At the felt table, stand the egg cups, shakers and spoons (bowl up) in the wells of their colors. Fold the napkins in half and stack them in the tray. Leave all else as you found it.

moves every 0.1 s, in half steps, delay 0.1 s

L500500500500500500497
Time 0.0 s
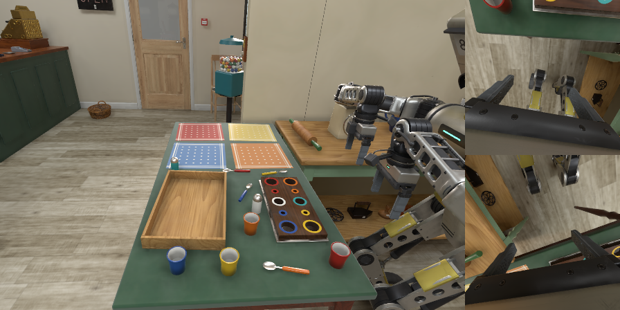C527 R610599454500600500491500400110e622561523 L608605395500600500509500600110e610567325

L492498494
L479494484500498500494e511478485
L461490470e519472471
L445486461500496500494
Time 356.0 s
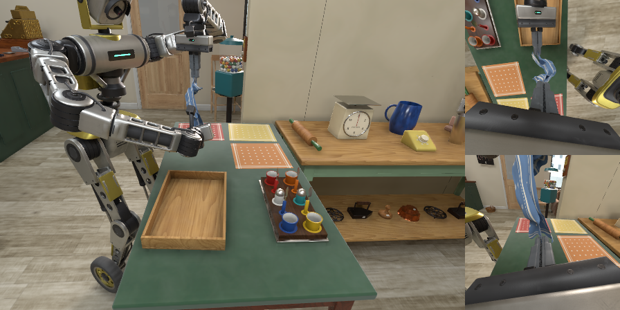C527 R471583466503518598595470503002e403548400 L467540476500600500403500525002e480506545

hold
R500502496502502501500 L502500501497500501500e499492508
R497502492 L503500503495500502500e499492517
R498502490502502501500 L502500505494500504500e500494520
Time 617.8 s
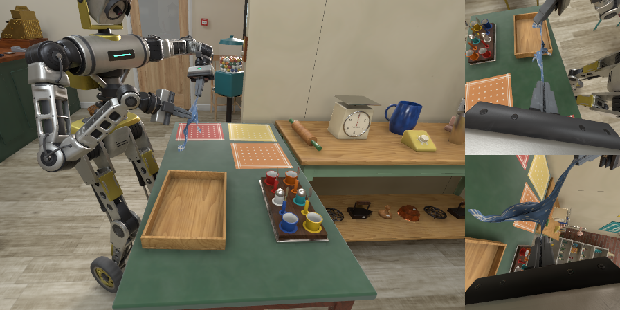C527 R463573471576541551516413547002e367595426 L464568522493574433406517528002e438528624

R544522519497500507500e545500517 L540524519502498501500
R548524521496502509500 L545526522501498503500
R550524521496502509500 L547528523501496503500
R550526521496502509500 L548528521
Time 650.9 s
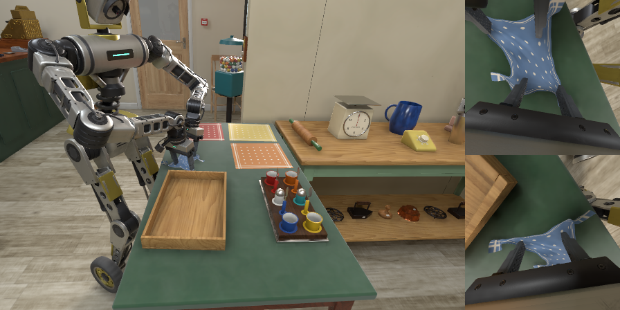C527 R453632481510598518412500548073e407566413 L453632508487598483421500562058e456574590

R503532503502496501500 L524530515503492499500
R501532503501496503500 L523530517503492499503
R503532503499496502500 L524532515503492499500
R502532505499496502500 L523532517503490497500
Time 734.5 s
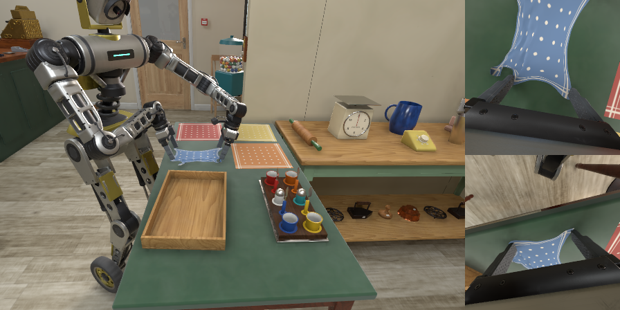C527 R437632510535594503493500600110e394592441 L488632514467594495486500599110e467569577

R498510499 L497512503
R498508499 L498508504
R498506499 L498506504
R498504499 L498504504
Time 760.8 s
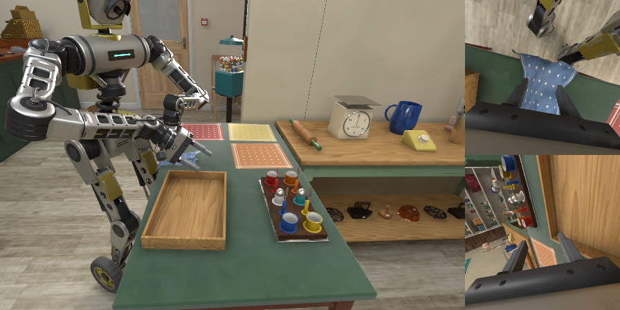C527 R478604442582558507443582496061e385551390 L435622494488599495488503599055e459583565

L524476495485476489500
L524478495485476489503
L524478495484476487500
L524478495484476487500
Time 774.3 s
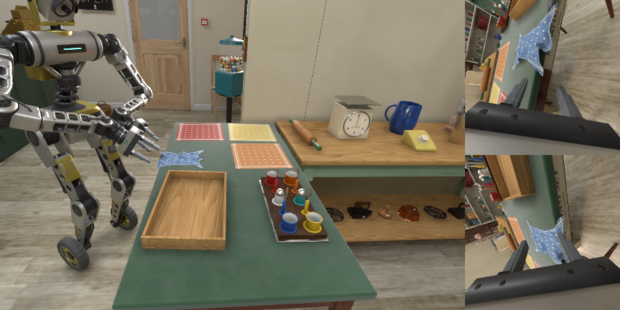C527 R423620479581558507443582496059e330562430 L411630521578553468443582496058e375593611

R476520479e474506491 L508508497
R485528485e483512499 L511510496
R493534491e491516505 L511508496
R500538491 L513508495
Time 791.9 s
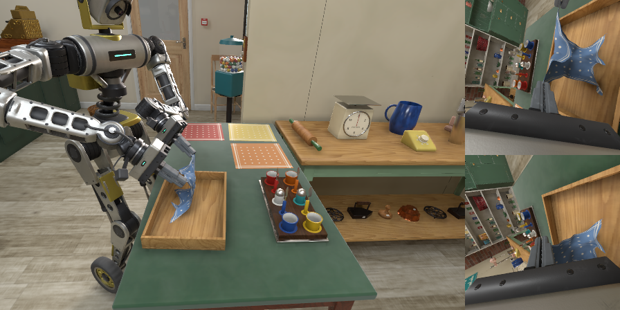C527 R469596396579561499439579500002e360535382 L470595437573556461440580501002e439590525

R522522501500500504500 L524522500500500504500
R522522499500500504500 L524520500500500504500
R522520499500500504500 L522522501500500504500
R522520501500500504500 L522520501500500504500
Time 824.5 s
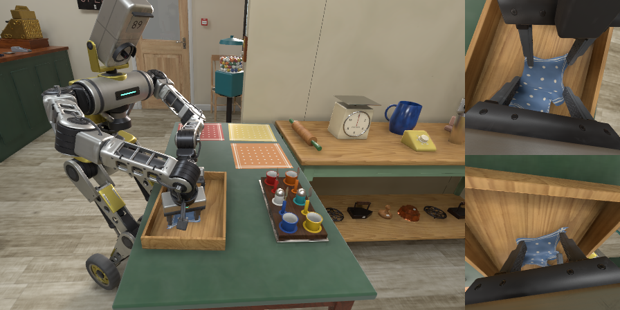C527 R466630399488593535406500467067e404564396 L466630411504589456400500492086e460590507

R503506499500500500497
R503506499500500500509
hold
L502530505
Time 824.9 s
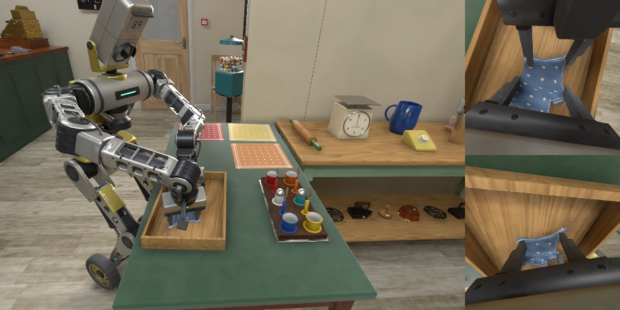C527 R466630399488593535406500467066e404564396 L466630411504589455400500492086e460590507

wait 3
R501506498
R501512498 L502532505
R501518498 L502534505
R501524498
R501528498
R501530498 L502536505
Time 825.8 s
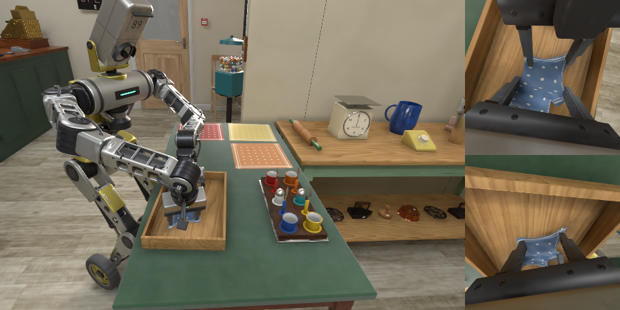C527 R466630399488593535406500467066e405565396 L466630411504589455400500492086e460591507

R501532498
L502538505
hold
R499534497
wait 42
R500534496499500502500
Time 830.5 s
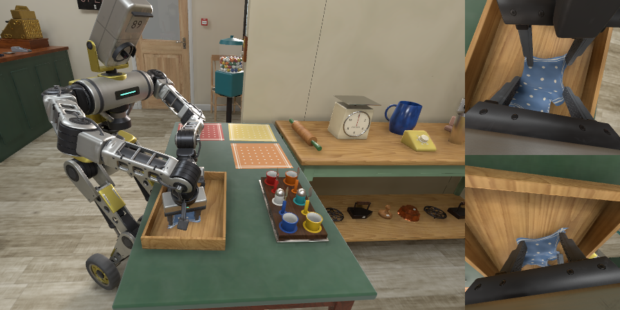C527 R466630399488593535406500467066e405565397 L466630411504589455400500491086e460591507

R500536496 L503540503
R499536497498500504500
hold
L502542505
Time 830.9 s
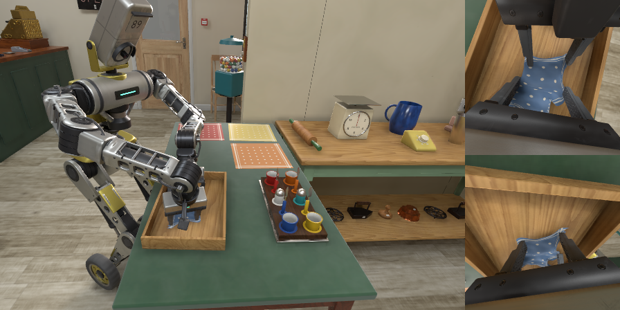C527 R466630399487593535406500466065e406565397 L466630411504589455400500491086e460591507

hold
R499538497
hold
hold
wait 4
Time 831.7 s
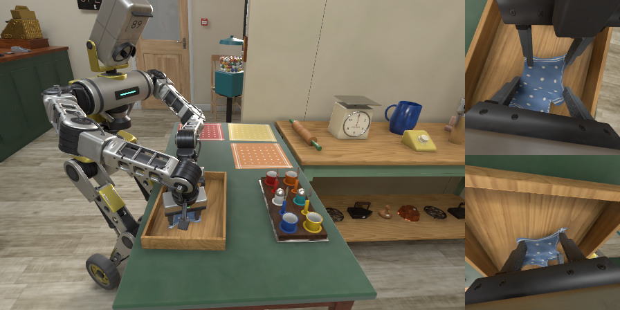C527 R466630399487593535406500466066e406565397 L466630411504589454400500491086e460591507

hold
hold
hold
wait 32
R497538497500502504503
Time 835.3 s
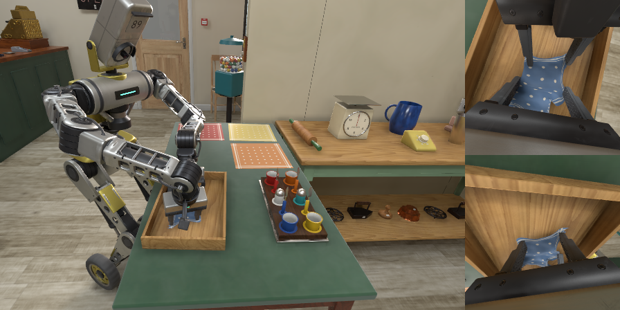C527 R466630399487593535406500466066e406565397 L466630411504589454400500491086e460591507

R498538495500502504503
R496538494498504504500
R497538492498506504500 L501542507
R496538489498506504503 L500542509508500501503
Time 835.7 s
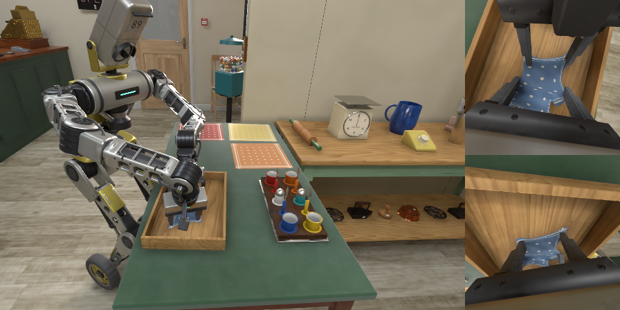C527 R467630399488593535405500468068e406565397 L466630411504589454400500491086e460591507

R497538488498508504500 L502542512
R497538488498508506500 L503544512510500502503
R496538485497508503500 L503544512
R496538483497510503503 L505544513510500502500
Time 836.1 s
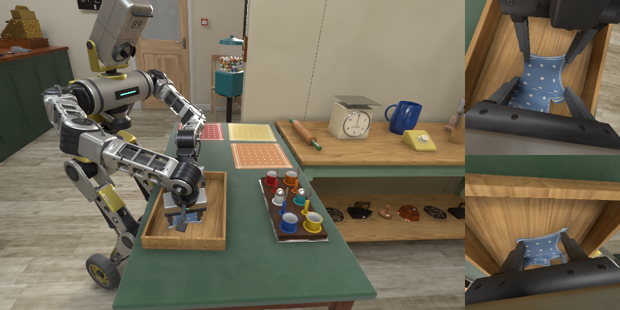C527 R467630398489592537404500472071e406566397 L466630412504589454400500492089e460591508

R495538482496510505500 L504544515
R496540485497508503500 L504544515510500502503
R495540482497506503500 L504544515
R495538482496506505500
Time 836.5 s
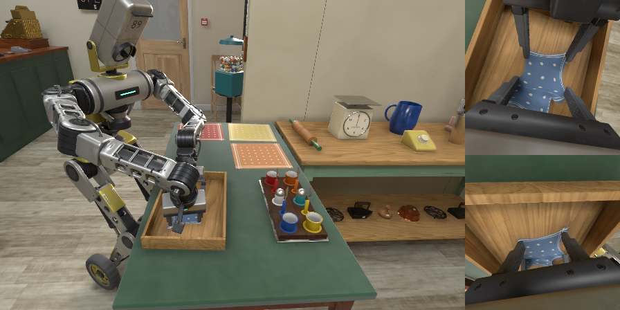C527 R467630397491592537403500478073e405566397 L466630412504589454400500492091e461592509

R495538482496506505500 L505544513
R494538484497504503503
L505544513
hold
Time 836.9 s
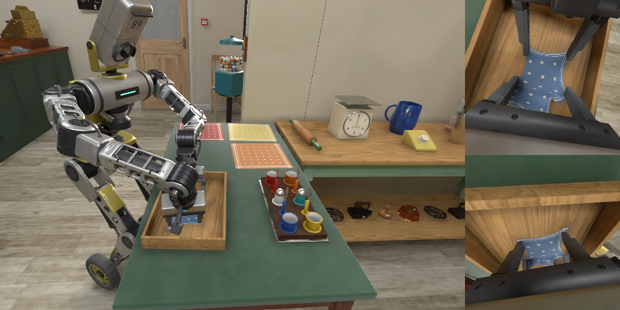C527 R467630397492592538402500480075e405566396 L466630413504588453400500492091e461592509

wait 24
R495540487
hold
R495540487496500505500 L506542511
R495540487495500507500
hold
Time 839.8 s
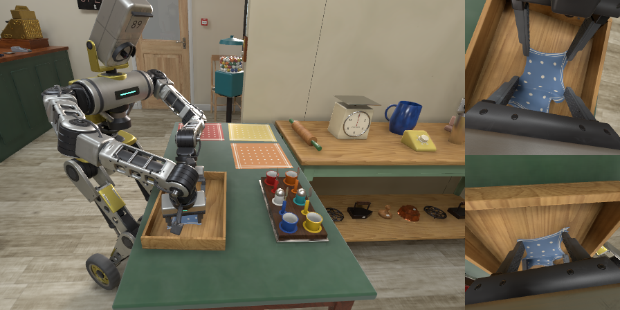C527 R467630397492592538402500480075e405566397 L466630413504589454400500492091e461592509

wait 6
L505542513
L507542514
L506544516512498503503
R495538487 L507542518
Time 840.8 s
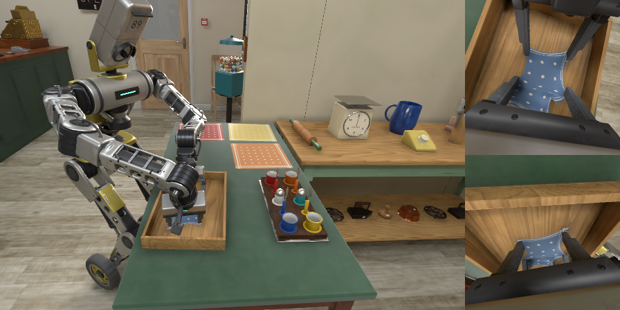C527 R467630397492592538402500479076e405566397 L466630413504588454400500492091e461592509

L506544520
L507544518512498503500
R493540486 L508544521
L508544523512496503500
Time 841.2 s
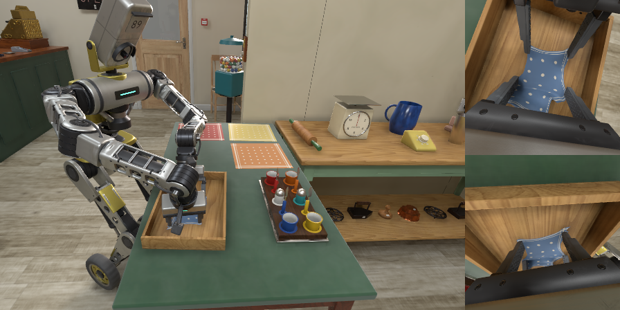C527 R467630397492592538402500479076e405566397 L466630414504589454400500491093e462593510

L508544523512496503503
L508546521
L508546521
R493538486 L508546523514498502500
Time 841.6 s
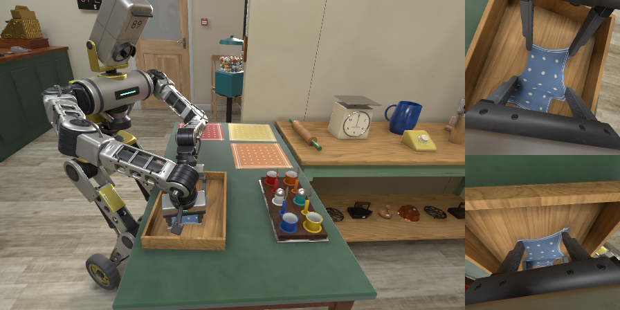C527 R467630397492592538402500479076e405566397 L466630416505589454401500490094e462593512

L508546523
R493540486 L508546523
L508548523
L509548519514498504500
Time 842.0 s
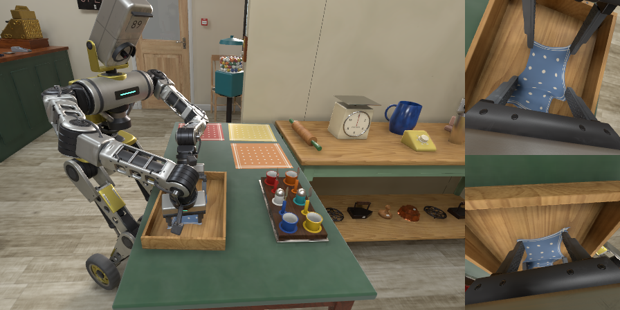C527 R467630397492592538402500480076e405566397 L466630417505589454401500489094e463594512

hold
hold
L508548517
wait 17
L506546516513498501500
hold
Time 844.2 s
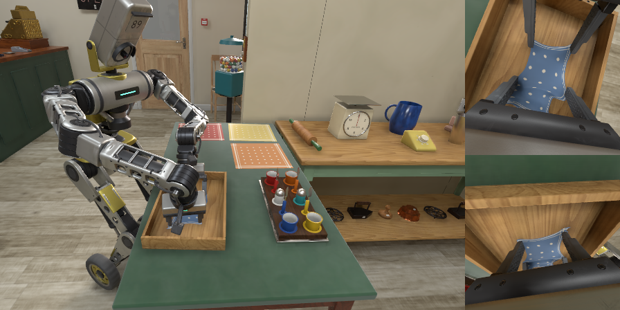C527 R468630397492592538402500480076e405566397 L466630417505589455401500489094e463594513

R494540484492502508500 L506546516513500501500
hold
hold
hold
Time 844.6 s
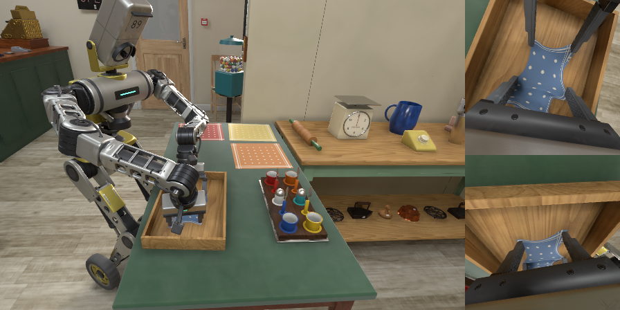C527 R468630397492592538402500479076e405566397 L466630418505589455401500489095e463594513

hold
R493542486
hold
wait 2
L506546511513500501503
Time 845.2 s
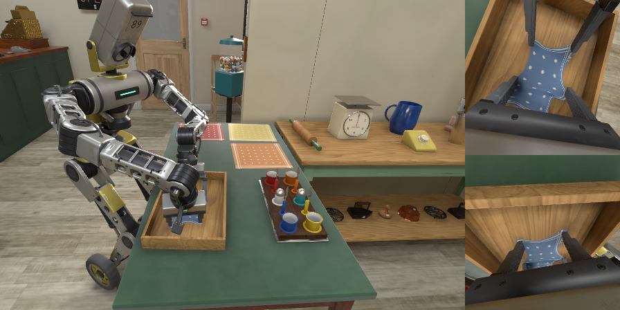C527 R468630397492592537402500479076e405566397 L466630418505589455401500489095e463594513

R492540483494504508500
R492542483494506508503 L507546514513500501503
R493542482494508508500 L506544516
R493542482494508508504 L506544516511498500503
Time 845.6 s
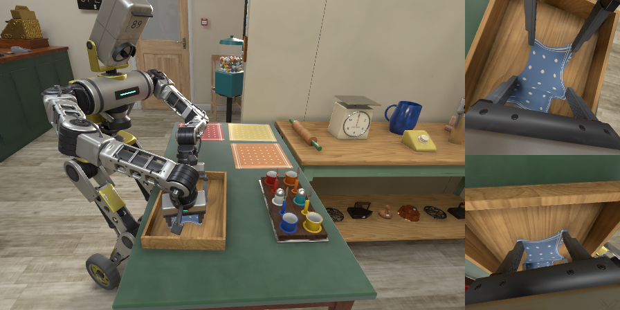C527 R468630397492592538402500480078e405566397 L466630418505589455401500489097e463594513

R494540480492508508500 L506546516
R494540480492508508503 L506546516513500501500
R494542480492510508500
R494542478492510508503 L507546518514500502503
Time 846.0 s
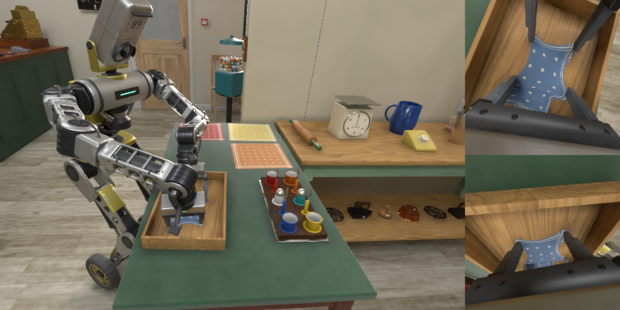C527 R468630396494592538401500483082e405566396 L466630418505589455401500488098e463594514

R494542478492510508500
R495542476492510508503 L507546518513500501503
R493542475492510508500 L507546518513498501500
R493540475492510508503 L509546519
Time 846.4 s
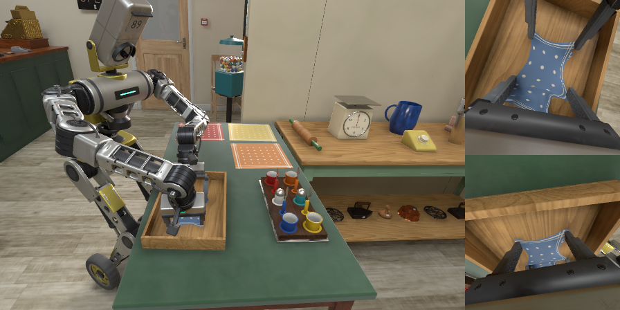C527 R468630395495593537401500487086e404566396 L466630419506589455401500488101e464594514

hold
R495540476492508508500 L509548519
L507548518515500500500
hold
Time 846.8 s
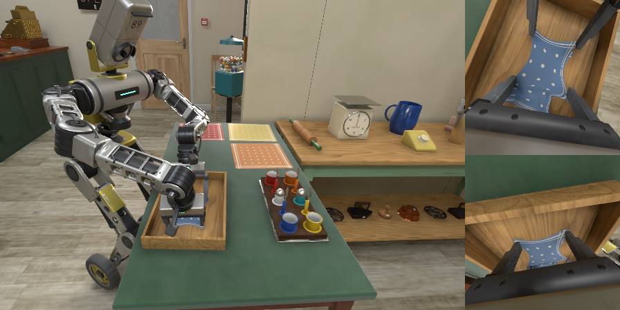C527 R468630395496593537401500490087e404566396 L467630419506589455401500487101e464595514

R494540480492506508500
hold
hold
hold
hold
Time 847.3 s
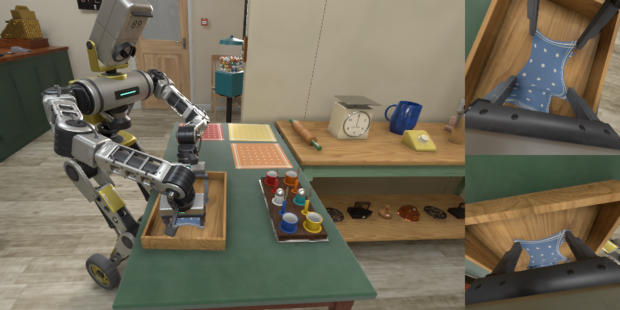C527 R468630395496593537400500490087e404566396 L467630419506590456401500487101e464594514

hold
hold
hold
hold
hold
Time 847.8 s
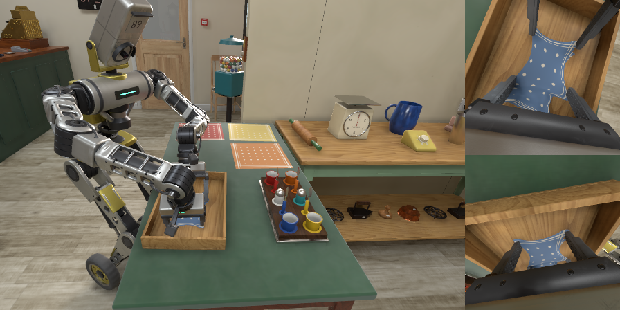C527 R468630395496593537400500490087e403566396 L467630419506590456401500487101e464594514

hold
hold
hold
hold
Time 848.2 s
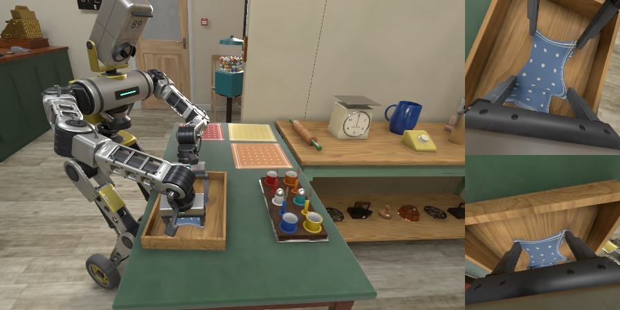C527 R468630395496593537400500490087e403566396 L467630419506590456401500487101e464594514

hold
hold
hold
hold
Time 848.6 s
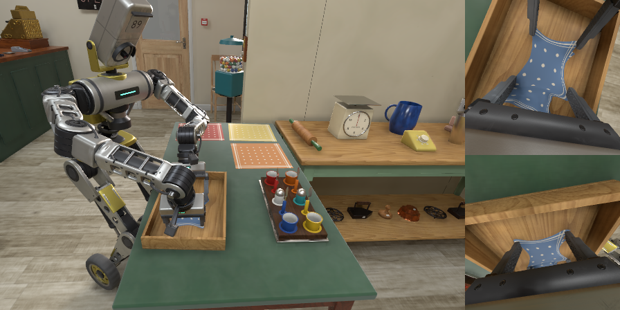C527 R468630395496593537400500490087e403566396 L467630419506590456401500487101e464594514

hold
hold
hold
hold
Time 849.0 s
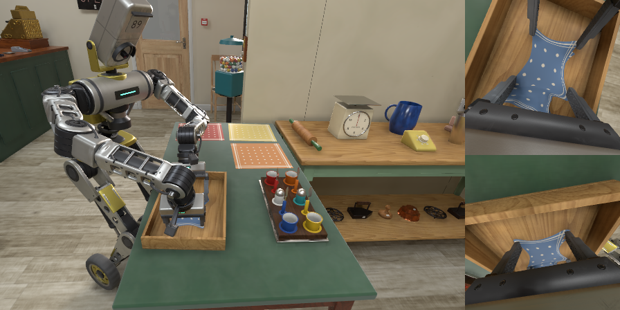C527 R468630395496593537400500490087e403566396 L467630419506590456401500487101e464594514

hold
hold
hold
hold
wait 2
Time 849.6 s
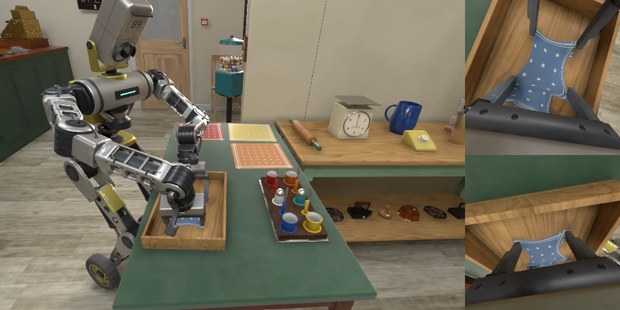C527 R468630395496593537400500490087e403566396 L467630419506590456401500487101e464594514

hold
hold
hold
hold
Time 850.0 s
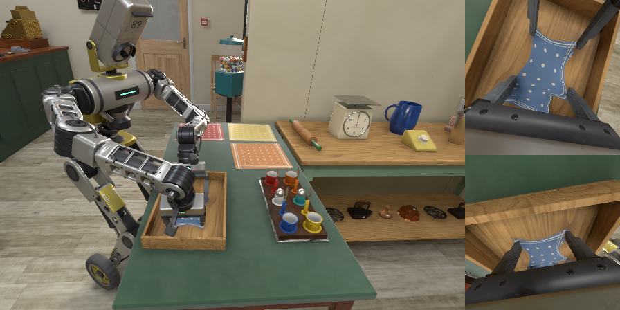C527 R468630395496593537400500490087e403566396 L467630419506590456401500487101e464594514

hold
hold
hold
hold
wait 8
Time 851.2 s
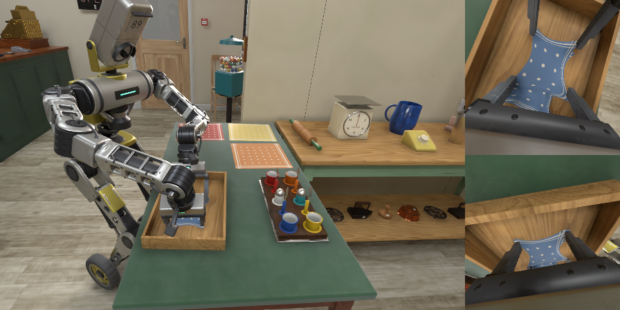C527 R468630395496593537400500490087e403566396 L467630420506590456401500487101e464594514

hold
hold
hold
hold
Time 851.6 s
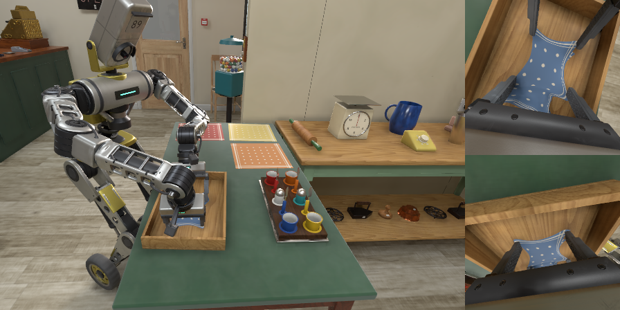C527 R468630395496593537400500490087e403566396 L467630420506590456401500487101e464594514

R492542479
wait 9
R494544480492504508503 L504546515513500499503
L506546516
R495542481493506506504 L504548515513502499503
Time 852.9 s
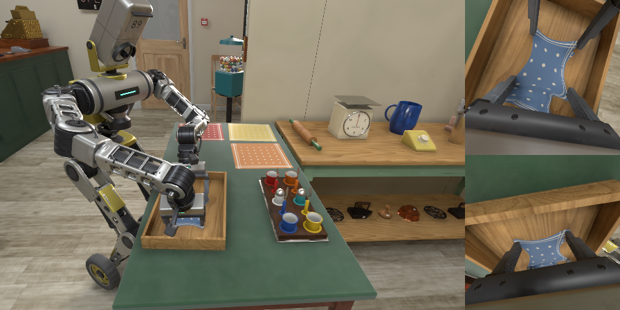C527 R468630395496593537400500490089e403566396 L467630420506589456401500486102e464594514

R498542480
R499542482494506508505 L505548513515502500503
R499542482 L507548514
R501542483493506506504 L505548513513504499503
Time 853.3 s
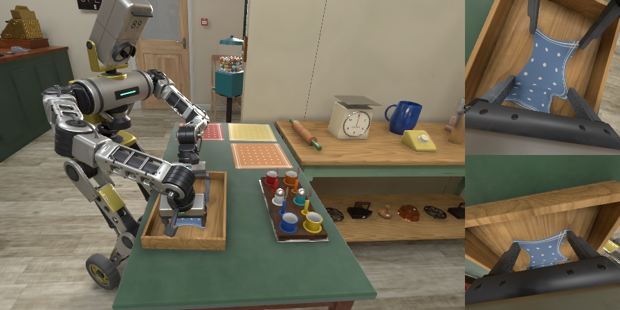C527 R468630394497593537400500492094e404566396 L467630420506590456401500486105e464594514

R503542484 L508548512
R502542486495506507505 L506546511513504501504
R502542486495506507500 L508548512
R502542486495506507504
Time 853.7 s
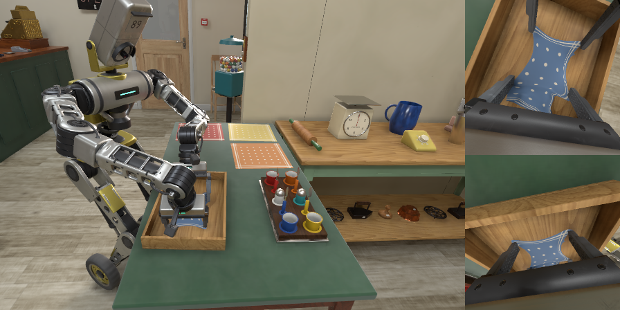C527 R469630394497593537400500493099e404567396 L468630420506590457401500486108e464594514

R504540486 L506546511
R504540486495506507500
L506546511
hold
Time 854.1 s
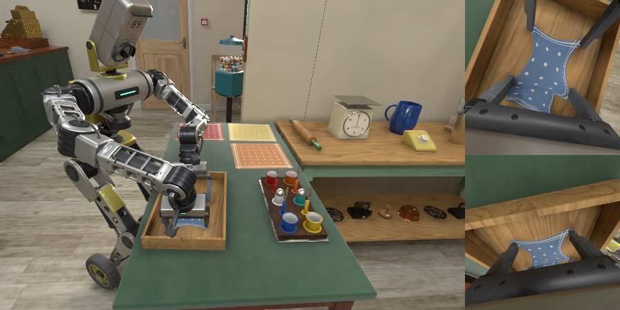C527 R469630394498593537400500494102e405567397 L468630420506590457401500486108e464594514

hold
hold
hold
hold
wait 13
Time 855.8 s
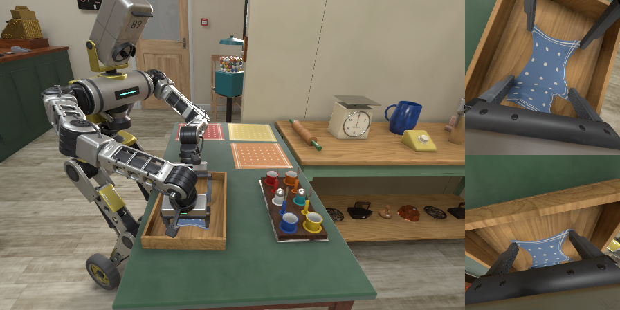C527 R470630394498593537400500494102e405567397 L469630420506590457401500486108e464594514

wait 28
L500544511
R496534489 L500540509
R495530491495504507497 L500534509
R497526492 L501530507
